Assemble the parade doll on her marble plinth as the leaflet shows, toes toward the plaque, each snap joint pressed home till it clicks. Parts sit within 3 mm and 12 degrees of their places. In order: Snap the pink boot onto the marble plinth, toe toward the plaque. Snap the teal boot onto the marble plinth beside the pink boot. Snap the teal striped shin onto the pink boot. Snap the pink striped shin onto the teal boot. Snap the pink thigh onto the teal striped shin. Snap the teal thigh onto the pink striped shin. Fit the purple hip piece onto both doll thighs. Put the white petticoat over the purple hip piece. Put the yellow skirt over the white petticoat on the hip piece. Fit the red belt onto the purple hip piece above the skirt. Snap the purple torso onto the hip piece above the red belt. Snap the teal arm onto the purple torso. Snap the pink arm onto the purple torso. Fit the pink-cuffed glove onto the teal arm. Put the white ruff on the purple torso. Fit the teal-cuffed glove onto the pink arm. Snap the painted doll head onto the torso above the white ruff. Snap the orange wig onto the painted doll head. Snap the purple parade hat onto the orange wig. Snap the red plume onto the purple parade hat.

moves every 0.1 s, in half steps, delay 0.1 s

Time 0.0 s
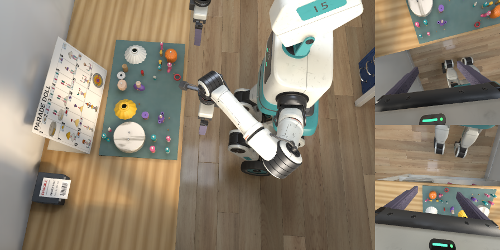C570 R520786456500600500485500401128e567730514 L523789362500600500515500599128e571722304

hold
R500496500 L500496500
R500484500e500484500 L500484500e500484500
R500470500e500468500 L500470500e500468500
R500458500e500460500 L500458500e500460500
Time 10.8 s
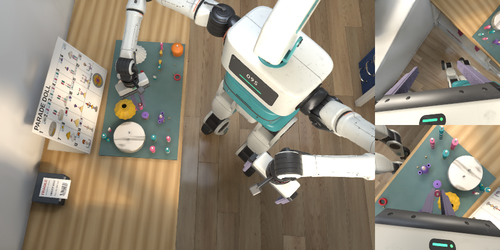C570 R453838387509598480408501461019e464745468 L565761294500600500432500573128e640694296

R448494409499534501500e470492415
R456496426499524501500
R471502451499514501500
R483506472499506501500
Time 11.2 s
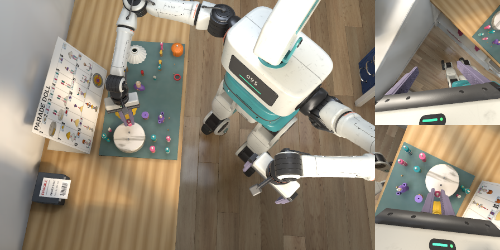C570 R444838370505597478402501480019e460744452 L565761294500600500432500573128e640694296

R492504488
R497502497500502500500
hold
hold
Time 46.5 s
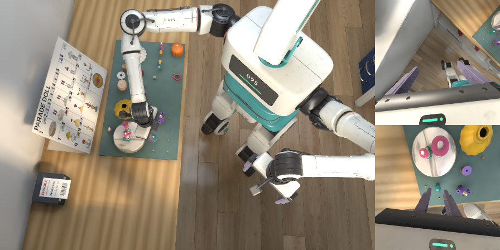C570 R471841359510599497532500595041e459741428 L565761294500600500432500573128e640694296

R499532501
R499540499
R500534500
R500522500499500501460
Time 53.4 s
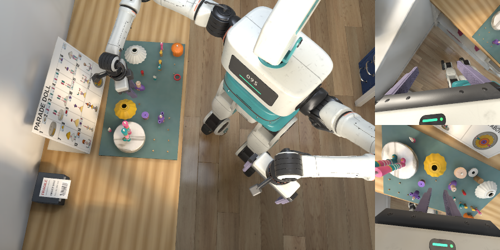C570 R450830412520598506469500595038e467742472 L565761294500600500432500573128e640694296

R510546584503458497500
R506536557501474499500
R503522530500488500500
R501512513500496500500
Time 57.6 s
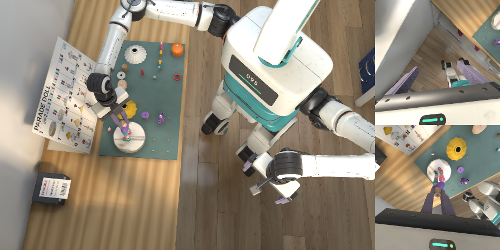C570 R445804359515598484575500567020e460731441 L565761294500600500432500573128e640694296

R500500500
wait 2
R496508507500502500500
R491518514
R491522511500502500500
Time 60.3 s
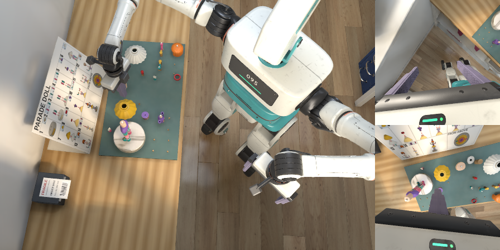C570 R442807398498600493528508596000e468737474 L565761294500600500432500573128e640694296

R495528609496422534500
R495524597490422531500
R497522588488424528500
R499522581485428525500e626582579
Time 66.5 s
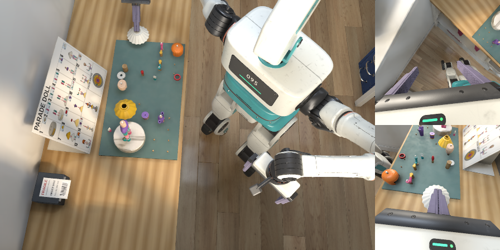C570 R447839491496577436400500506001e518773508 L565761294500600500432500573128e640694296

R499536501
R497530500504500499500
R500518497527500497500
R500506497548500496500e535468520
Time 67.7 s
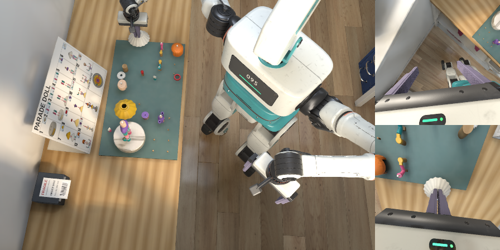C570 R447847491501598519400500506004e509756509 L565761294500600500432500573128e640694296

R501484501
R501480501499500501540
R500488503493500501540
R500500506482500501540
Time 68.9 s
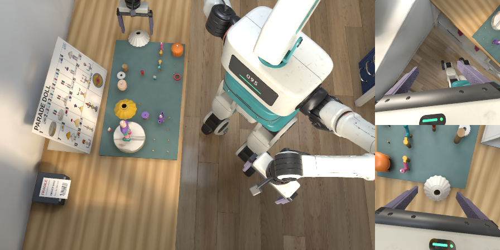C570 R447845494500599487400500507127e520762512 L565761294500600500432500573128e640694296

hold
hold
R501512501
R501526501500498500500
R500544500
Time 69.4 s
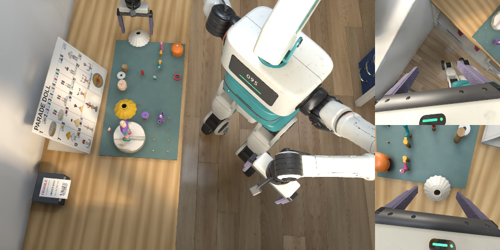C570 R447847494500599487400500506127e520763511 L565761294500600500432500573128e640694296

R500554500e492516494
R500544500
R500530500500500500495
R500514500
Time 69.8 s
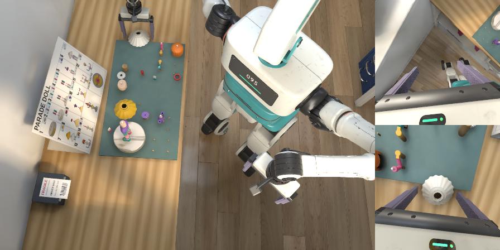C570 R447857494500599487400500505127e518765510 L565761294500600500432500573128e640694296

hold
hold
R500500500500500500495
hold
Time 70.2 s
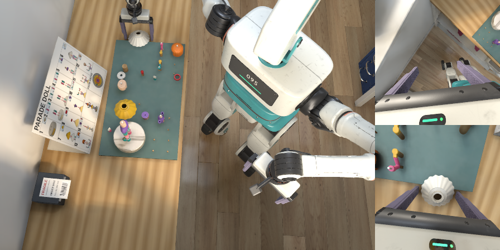C570 R447858494500599487400500505117e518765510 L565761294500600500432500573128e640694296

R500500500500500500495
hold
R500500500500500500495
hold
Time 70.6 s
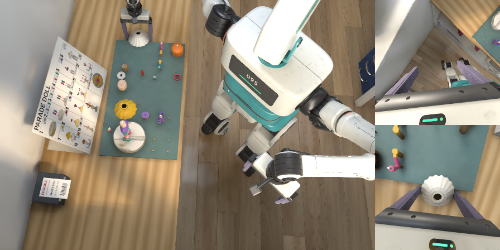C570 R447858494500599487400500505108e518765510 L565761294500600500432500573128e640694296

R500500500500500500495
hold
R500498500500500500495
R500488500
R500476497
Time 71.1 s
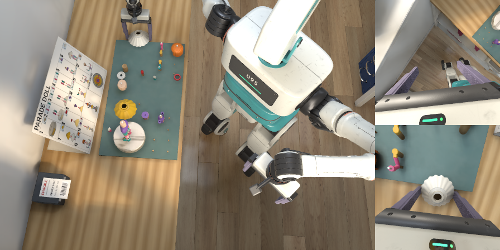C570 R447857494500599487400500505107e518765510 L565761294500600500432500573128e640694296

R501466483
R500460462e506492503
R498456433500498500500e494496500
R495452409500496500500e482490498
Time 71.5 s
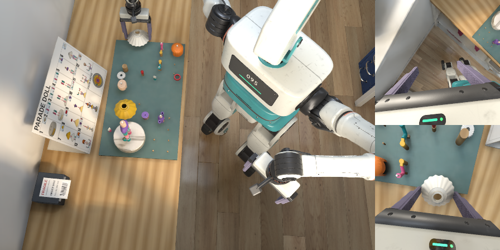C570 R447849486499599487400500505107e519763511 L565761294500600500432500573128e640694296

R495450398503496500500e468486495
R497452394501496499500e458490490
R497452391501494499500
R497452391501494499500
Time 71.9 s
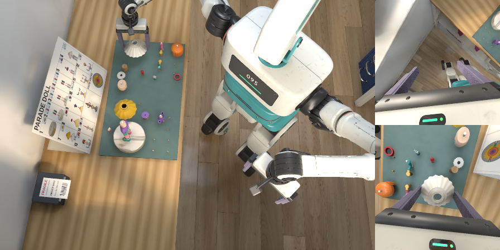C570 R446837462500599490400500501107e509760509 L565761294500600500432500573128e640694296

R497452391501494499500
R495452392503492500500
R495452392503492500500
R495452392503492500500
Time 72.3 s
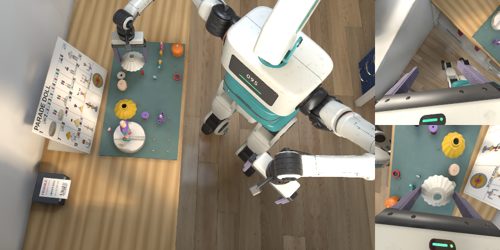C570 R446827438501600493400500496107e492753501 L565761294500600500432500573128e640694296

R495452392503490500500
R497452391503490500500
R497452391503492500500
R495452392503492500500e435448413
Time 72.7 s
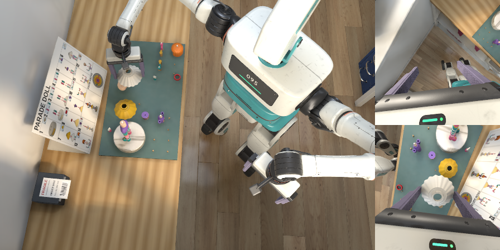C570 R445816414501600496401500489107e475744485 L565761294500600500432500573128e640694296

R495452392501492501500e444446407
R495450392501494501500e454448404
R497454391501494501500
R495454392501494501500
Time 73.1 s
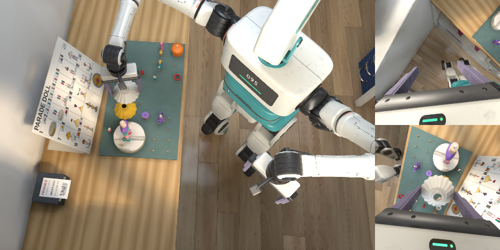C570 R444805390501600498401500484107e464732463 L565761294500600500432500573128e640694296

R495456392
R495462395500496500500
R496482408
R498504431
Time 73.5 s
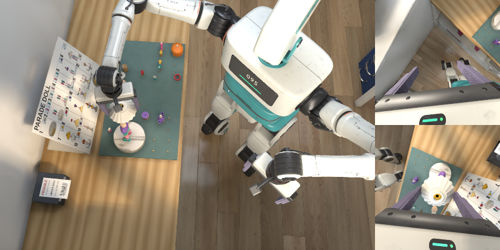C570 R444798367501600500402501481107e461726440 L565761294500600500432500573128e640694296

R498518463499498501500
R498522489
R497516500
hold
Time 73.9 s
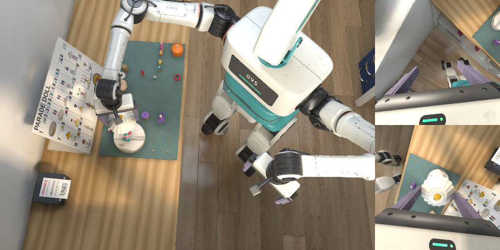C570 R443802362500600499402500480107e460728435 L565761294500600500432500573128e640694296

hold
hold
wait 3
R499512501
R497526500e499502493
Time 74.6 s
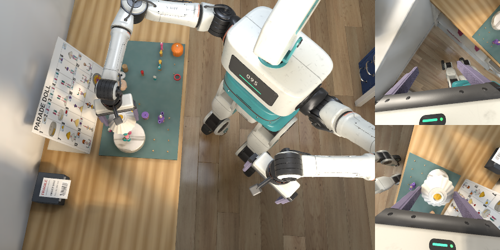C570 R443803362500600499402500480107e460728436 L565761294500600500432500573128e640694296

R497546500
R499554499
R501552501
R500540500
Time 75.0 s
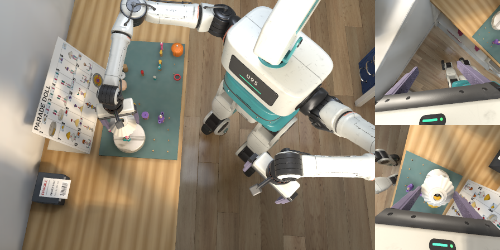C570 R443813362501600499402500480107e460731434 L565761294500600500432500573128e640694296

R500532500
R500530500
R500526500
R500520500
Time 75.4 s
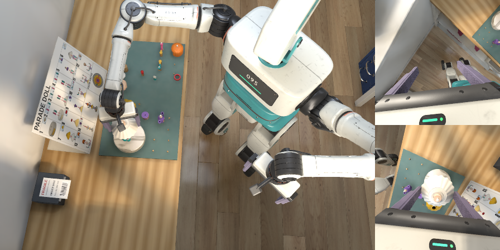C570 R443820362501600499402500480107e459734434 L565761294500600500432500573128e640694296

R500512500
hold
hold
R500500500501500501515
hold
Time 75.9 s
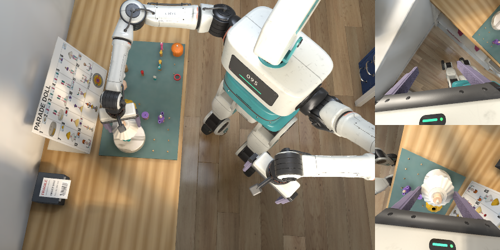C570 R443822362500600499402500480107e459735433 L565761294500600500432500573128e640694296

hold
hold
hold
hold
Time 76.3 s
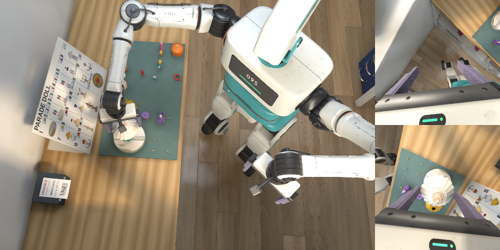C570 R443822362500600500402500480122e459735433 L565761294500600500432500573128e640694296

R500494500
R500482500
R500458500499500499500
R500432500
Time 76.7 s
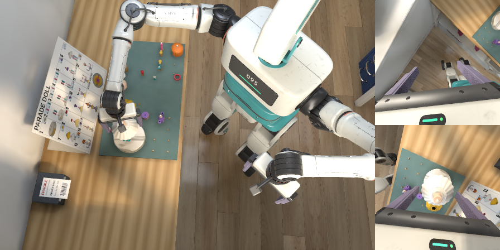C570 R443819362500600500402500480122e459733434 L565761294500600500432500573128e640694296

R501412501497502497500
R501402507490506493500
R496420520485508492460e507476551
R493460537483510491460
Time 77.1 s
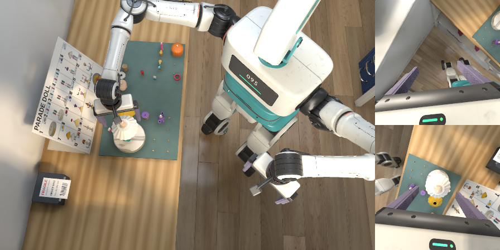C570 R443799363503600494401502483122e461727442 L565761294500600500432500573128e640694296

R491510549479512487460
R491554555471516483500
R489582559461520482460
R489590559455524481460
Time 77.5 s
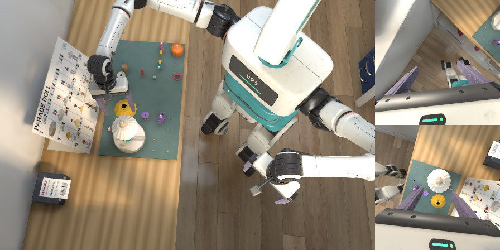C570 R441804374512596474401510493080e464737464 L565761294500600500432500573128e640694296

R488592558457524483460
R488592558461520484460
R485586557468516489471
R487578553479512495500
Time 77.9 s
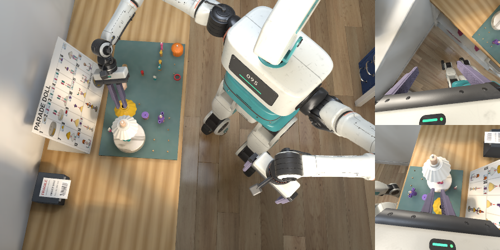C570 R438825387517581443403523504000e472748482 L565761294500600500432500573128e640694296

R490560539487508498500
R494540522493504498500
R498522510
R500510503
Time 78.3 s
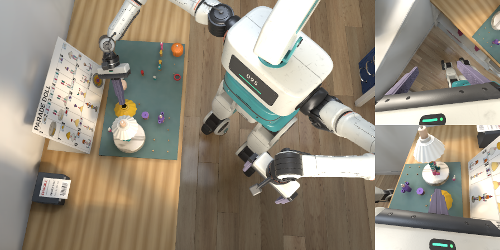C570 R436837395515574435404526507000e474750484 L565761294500600500432500573128e640694296

R500502500500500500500
hold
hold
hold
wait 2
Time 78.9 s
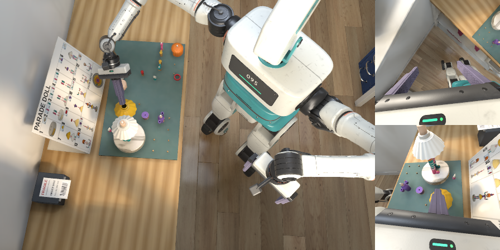C570 R436837395515574435404526507000e474750483 L565761294500600500432500573128e640694296

R500514497
R500526497497498500500
R501528499
R500526500
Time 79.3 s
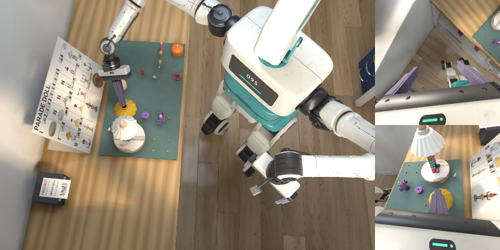C570 R436841395516574434404526506000e472751482 L565761294500600500432500573128e640694296

R500520500
R497516500
R492508500
R489504500501500501500
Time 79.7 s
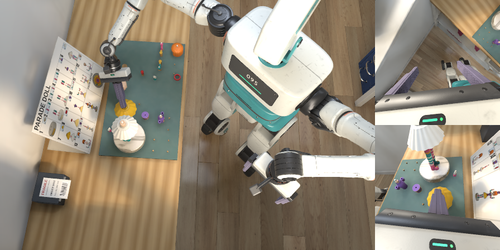C570 R436845394516574434404526505000e471752480 L565761294500600500432500573128e640694296

R493504501502500514500
R499506501502500528500
R501506501502500534500
R501506501503500533510
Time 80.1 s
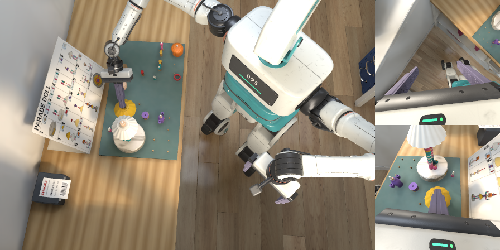C570 R435846395503576435401509506000e474751484 L565761294500600500432500573128e640694296

R501504499502500520507
hold
hold
hold
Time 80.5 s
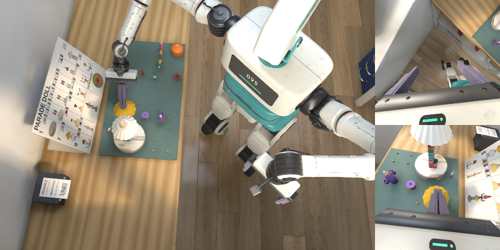C570 R435846394496577436400500506001e475750486 L565761294500600500432500573128e640694296

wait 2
R500500500
hold
R500498500
R500496500
R500486500
R500472500
